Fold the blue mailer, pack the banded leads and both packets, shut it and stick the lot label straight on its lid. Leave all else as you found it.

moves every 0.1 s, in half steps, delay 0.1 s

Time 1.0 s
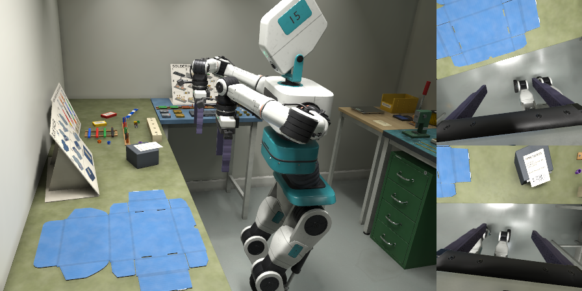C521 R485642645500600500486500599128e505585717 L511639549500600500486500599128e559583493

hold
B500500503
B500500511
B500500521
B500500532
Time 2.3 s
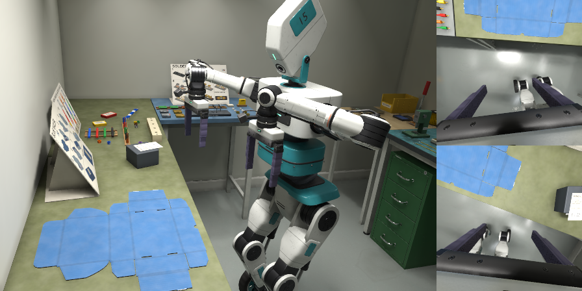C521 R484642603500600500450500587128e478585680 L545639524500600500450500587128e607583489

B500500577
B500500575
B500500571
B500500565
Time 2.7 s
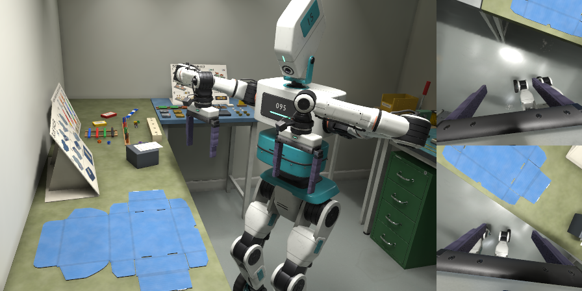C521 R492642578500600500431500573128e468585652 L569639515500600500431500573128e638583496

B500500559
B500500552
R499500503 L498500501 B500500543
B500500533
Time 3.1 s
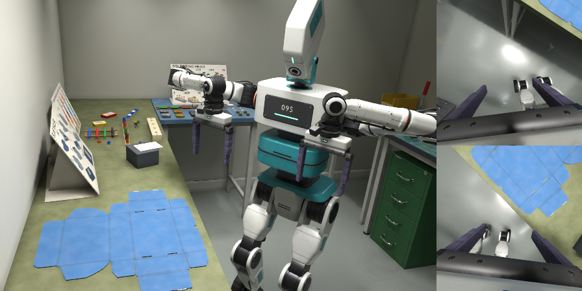C521 R502642561500600500420500560128e465585628 L589639513500600500420500559128e661583507

B500500523
B500500513
R498500501 L498500501 B502500504
B510500500
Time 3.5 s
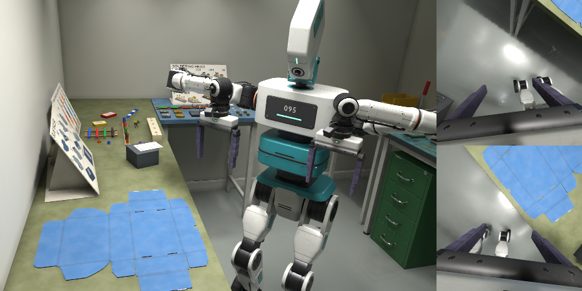C521 R505642556500600500416500554128e465585618 L595639513500600500416500554128e669583512

L497500499 B523500499
B535500500
B545500501
B553500501
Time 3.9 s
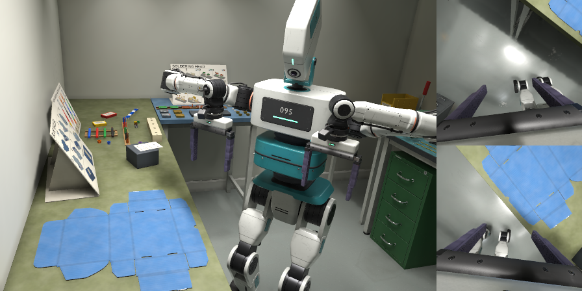C521 R499642547500600500416500555128e460585611 L588639504500600500416500554128e664583505

B559500501
B562500501
B562500501
B560500501
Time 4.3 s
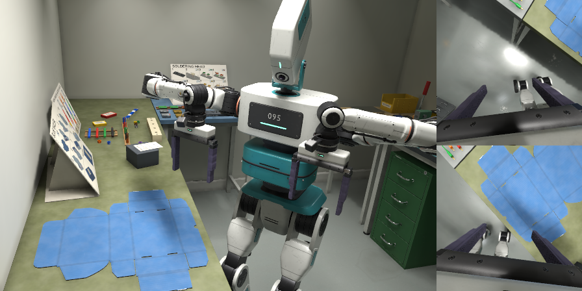C521 R484642524500600500416500554128e446585590 L574639481500600500416500554128e651583484

B555500500
B547500500
B538500501
B528500501
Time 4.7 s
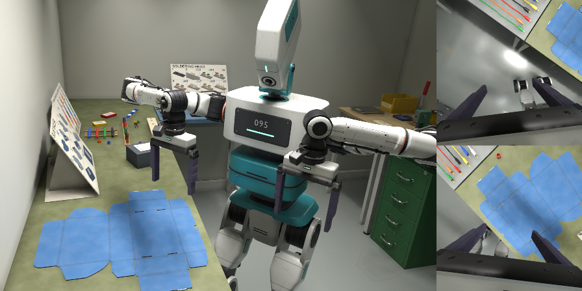C521 R472642504500600500416500554128e432585569 L562639461500600500416500554128e637583463

B516500500
B505500497
B499500489
B498500475
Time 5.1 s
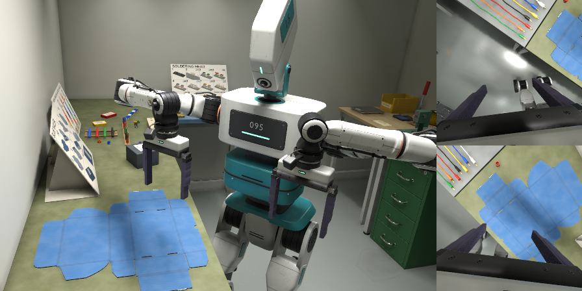C521 R468642500500600500416500555128e428585562 L558639456500600500416500555128e632583456

R498500501 B500500460
B501500448
L497500499 B501500439
R499500503 L498500501 B500500433
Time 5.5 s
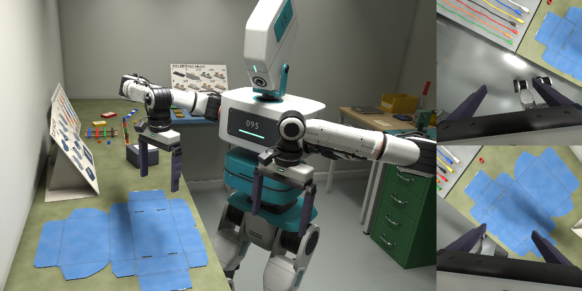C521 R460642512500600500424500565128e428585577 L543639457500600500424500565128e620583448

B500500430
B500500430
B500500435
B500500442
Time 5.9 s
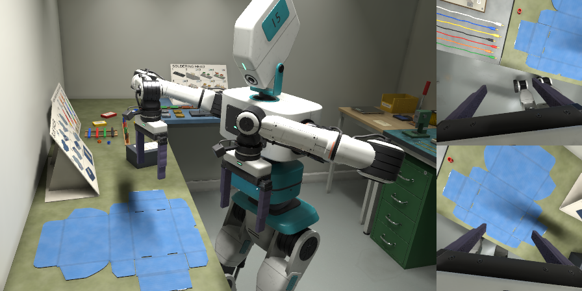C521 R451642534500600500440500580128e433585604 L520639463500600500440500580128e593583437

B500500452
B500500465
R501500497 B500500479
L502500499
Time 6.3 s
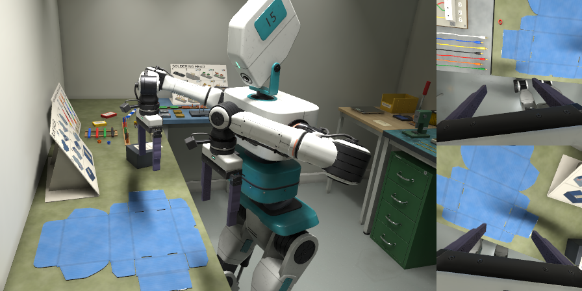C521 R447642549500600500451500587128e440585622 L506639469500600500451500587128e573583433

R501500497 L504500498
hold
hold
hold
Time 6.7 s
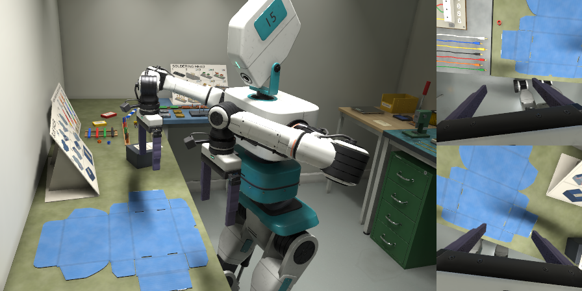C521 R447642549500600500452500588128e441585623 L506639469500600500451500587128e572583433

hold
L498500505503498501500
L490496517507496501500
L483492533514492503500
L475488549522486506500
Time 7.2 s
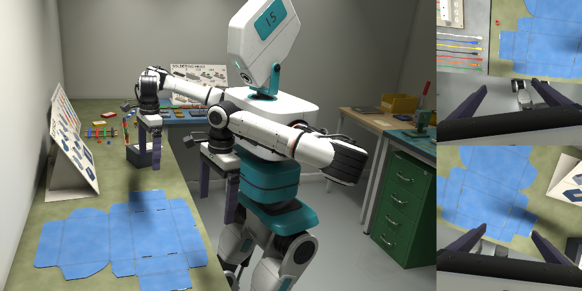C521 R447642549500600500452500588128e441585623 L505639471499600504450496586128e571583433

L466482564527482508500e490494502
L458472578534476508500e487484505
L451460591542472507500e483488505
L445444603549468504500e478490505
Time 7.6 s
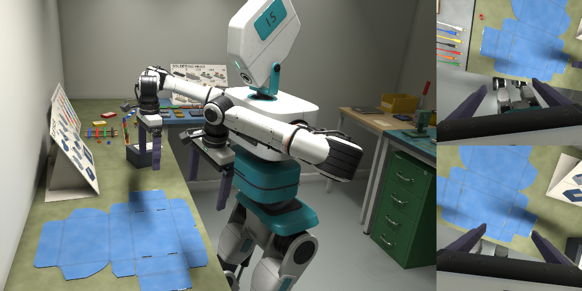C521 R447642549500600500452500588128e441585623 L497634487492596526437475574128e568581434

L439426609558462500500e476492505
L432404614566458497500e476492505
L426382615572454492500e473492507
L419360609578450485500e471490508
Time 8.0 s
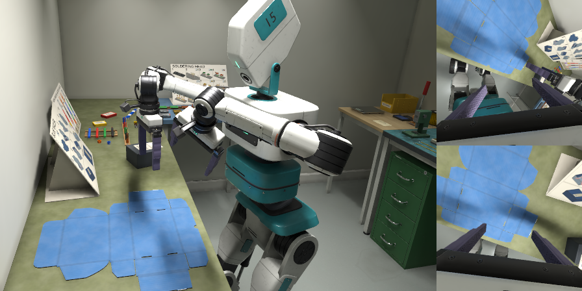C521 R447642549500600500452500588128e441585623 L483615511480576561420451534128e563579435

L413340594586450478500e470488510
L407322575592450471500e468490511
L401310549598450464500e466492512
L396306521605452455500e467492514
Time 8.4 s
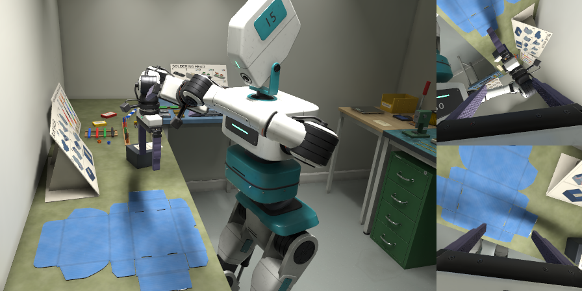C521 R447642549500600500452500588128e441585623 L464579531462533586409469472128e555575438

L392312490609456449500e465492514
L389326461612460445500e463494515
L386350434615464442500e462494518
L386382413618470439500e463496520
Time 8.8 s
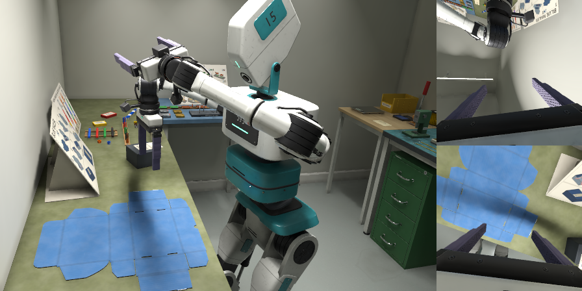C521 R447642549500600500452500588128e441585623 L440540527437485576426542448128e547572442

L390416400619472436500
L396456396618474434500
L406494398616478435500
L417530409612478437500
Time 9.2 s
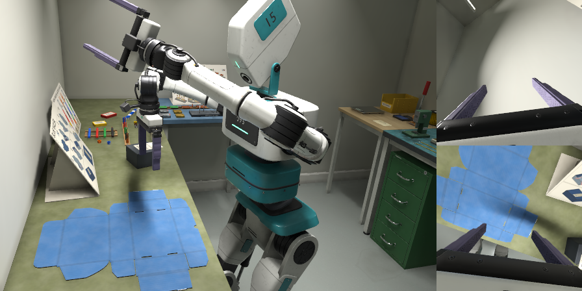C521 R447642549500600500452500588128e441585623 L416525506412471539470595503128e539570447

L430558425607478439500e464498523
L447580446602480438500e469492526
L465594467594480440500e472492527
L481604486586480441500e474494526
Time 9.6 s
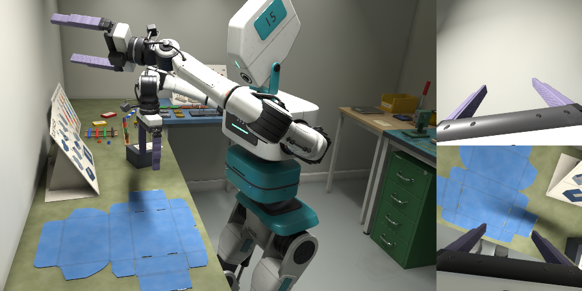C521 R447642549500600500452500588128e441585623 L402539491401499511507569572128e532569452

L497602503577480445500e476492525
L511598515567482447500e479494522
L521590524559484450500e480498519
L527582528550484453500e482498518
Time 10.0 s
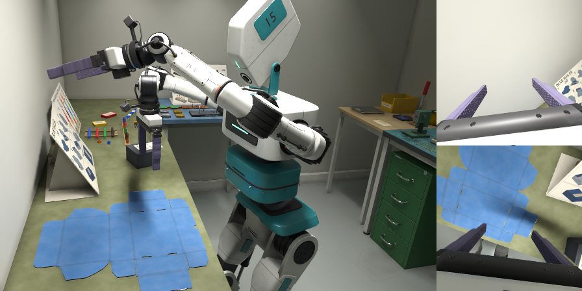C521 R447642549500600500452500588128e441585623 L403561493407536507512514598128e527568457

L528572527542484459500e485498517
L530558525533488465500e488500513
L527546519526490470500e491500510
L522534517521492476500
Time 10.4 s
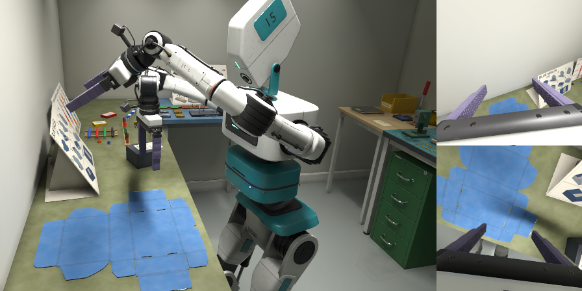C521 R447642549500600500452500588128e441585623 L409576498421560512501481598128e524568461

L516524513513494484500
L509512507507496491500
L503504503
hold
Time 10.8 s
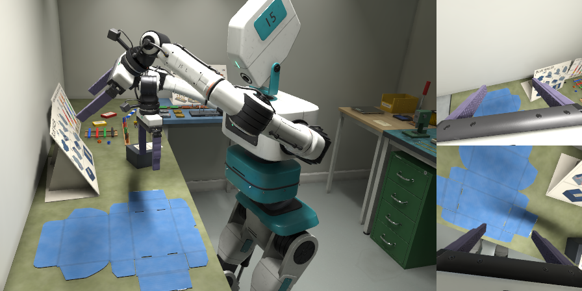C521 R447642549500600500452500588128e441585623 L412580501427567515494473596128e522568462

hold
R512504497500492500462 L509518501498500494492
R526508494500482500500 L520538502497500488500
R541512490498468501500 L536564503498498479500
R554516484498458501500 L547586504499498470500
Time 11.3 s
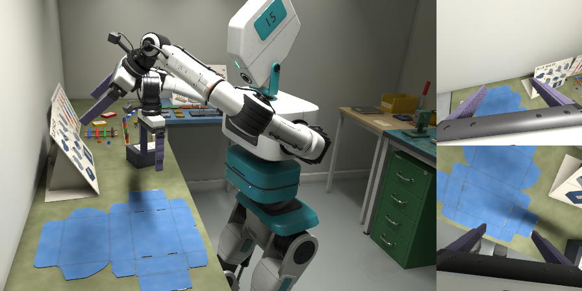C521 R450643548500600500446500584128e441585622 L414585501430570514493474596128e522569461

R564520482498450501500 L556602505498498464500e498512494
R569522483498446501500 L563612506497498460500
R569522483497444499500 L566612508496498458500
R569522483497444499500 L566612508496496458500
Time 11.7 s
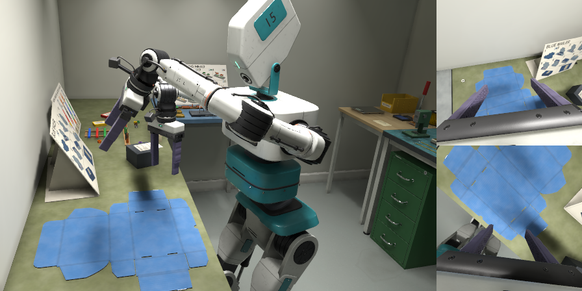C521 R464647545499600498419500559090e440587617 L426606502450586511485479597120e522572459

R569522483498444501500e500504459 L566612508496496458500e481524506
R569522483498444501500e503502454 L566610508496498458500e480526508
R570522482497446499500 L566608508496498458500e476534510
R569522483497446499500 L566606508496496458500e476542510
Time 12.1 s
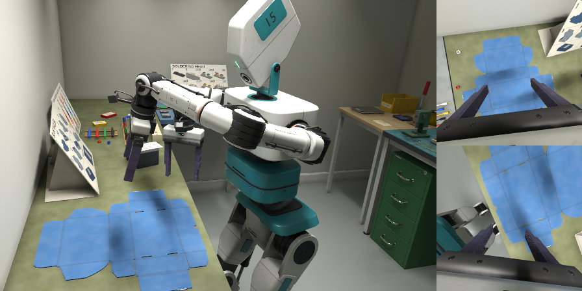C521 R479652541500600497402500519090e440588607 L441631504479597507477488597120e518578460

R564520482498450501500 L559598506497496462500e479540511
R557516485498458501500 L552584505498498468500e482536509
R543512489497470499500 L538560504497498477500
R527508493497480499500 L523536503498498486500
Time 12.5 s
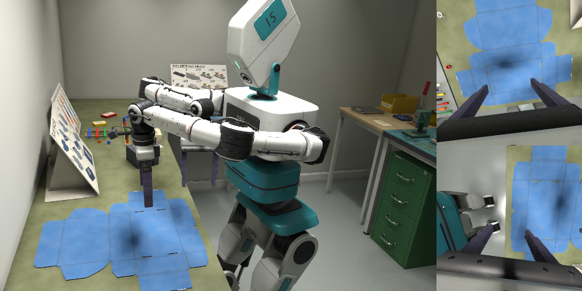C521 R493656537501600496402500481090e442590595 L454653505507600504473498596120e513587462

R512504497 L512516502
R502502499500498500500 L503504501
hold
hold
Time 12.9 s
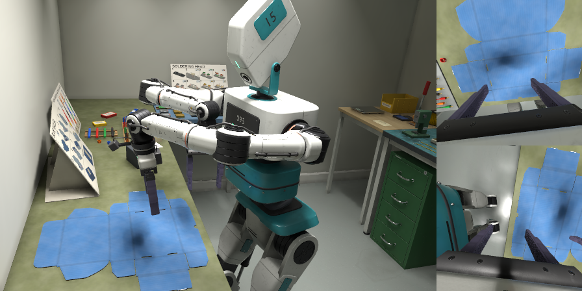C521 R497658536501600495404500472090e442591592 L458658505513599503472501596120e512589463

R500508500500500500460 L498514501
R500520500500500500460 L498530501
R499534498500500500460 L497548499
R498544496 L497562499
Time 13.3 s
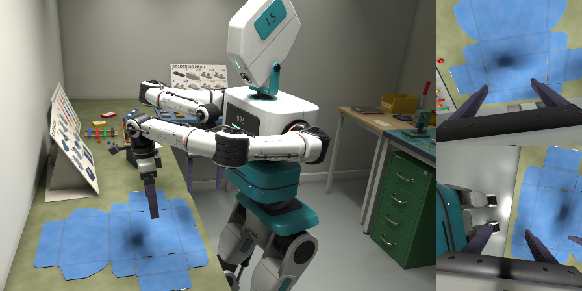C521 R496661536501600495404500472090e442592592 L457662506513599503472501596120e512591463

R498556496500500500460 L496574500502502499500e494534502
R498564496500500500460 L496580500e493534505
R500566494499502498460 L496580500
R500564494500502500460 L496574500
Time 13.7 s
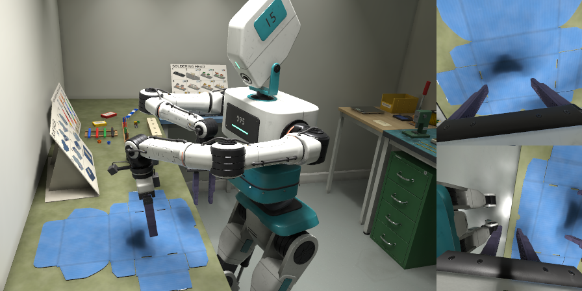C521 R496674535502600495404500472030e442599591 L457679506514599504473500596120e510599464

R498558496 L498558501
R499548498 L500544500
R499534498 L502532499
R499524498 L505528502
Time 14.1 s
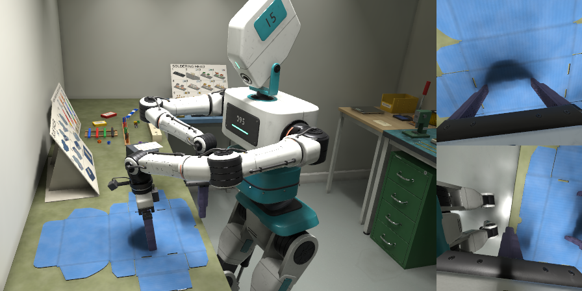C521 R496686534501600495404500473000e442607590 L456689506513599504473500596120e510606465

L505530502
R497504499
hold
hold
R497500499
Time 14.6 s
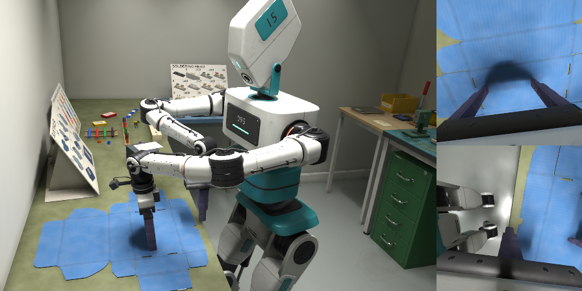C521 R496688534501600495404500473000e442609589 L456689506512599503473500596120e510606465

hold
R495500498
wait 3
R492508497
R490516496
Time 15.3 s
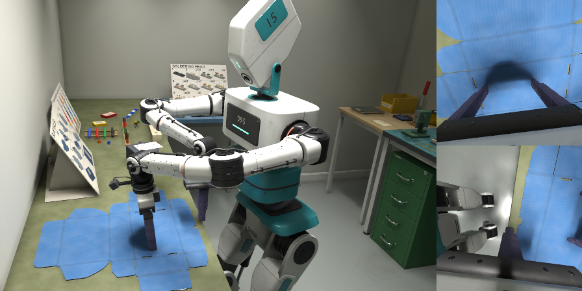C521 R496688534501600495404500473000e442609590 L456689506512599503473500596120e510606465

R490514497
R490508497
R485504495
R480504493
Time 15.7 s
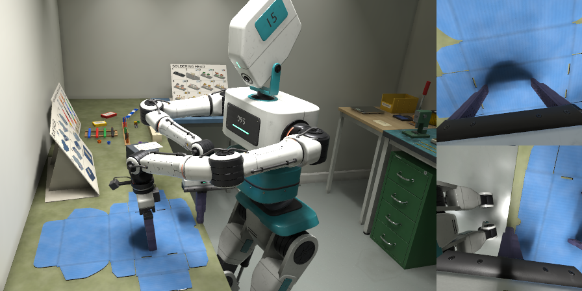C521 R494690533502600495404500473000e442610590 L456689506512599503473500596120e510606465

R478504494
R481502495
R485498495
R485492495
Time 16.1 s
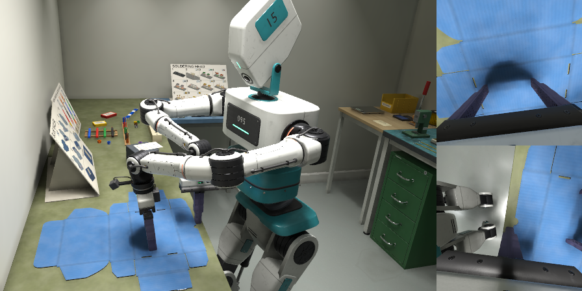C521 R493690533502600496404501472000e442610591 L456689506512599503473500596120e510606465

R485484495e497482503
R485478495e497478503
R484472493e497476503
R479466491
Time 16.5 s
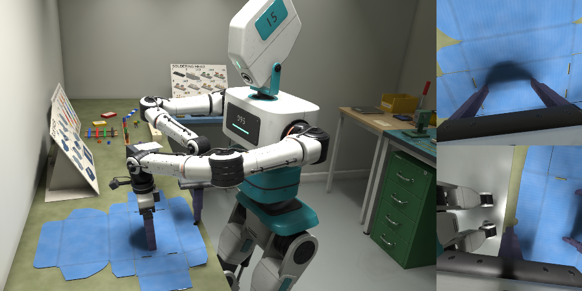C521 R492687533503600496404501472000e441608592 L456689506511599503473500596119e510606465

R474462489
R467462488
R462464486
R459470484
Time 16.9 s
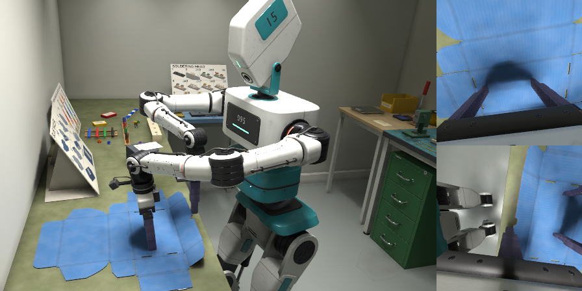C521 R488679532503600496404502472000e441603593 L456689506511599503472500596119e510606465

R469484489
hold
R487500495
hold
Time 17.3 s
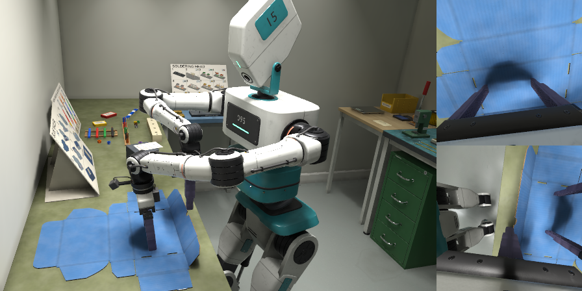C521 R485676531502600496404501473000e440601595 L456689506511599503472500596119e510606465

hold
R506504500
R523510503
R536530509
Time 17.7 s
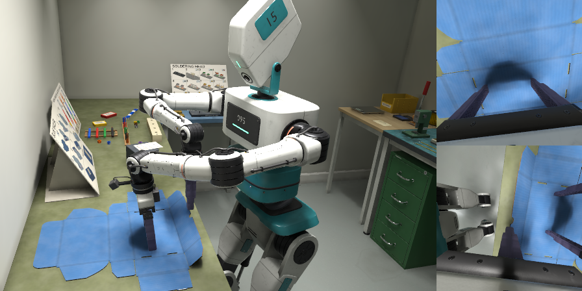C521 R486676531502600495404500473000e441601595 L456689506511599503472500596119e510606465

R539548512
R527554508
R510550503
R490524496
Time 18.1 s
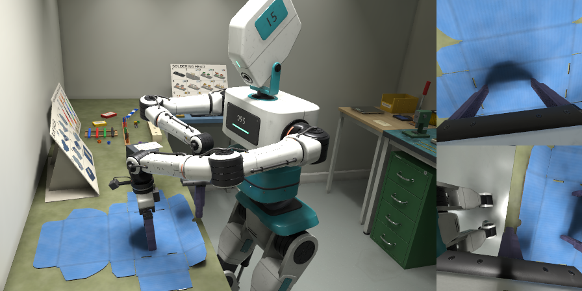C521 R493686533501600495404500473000e442606591 L456689506511599503472500596119e510606465

R470492491
R461470488
R457462490497500499500
R444466491491500499500
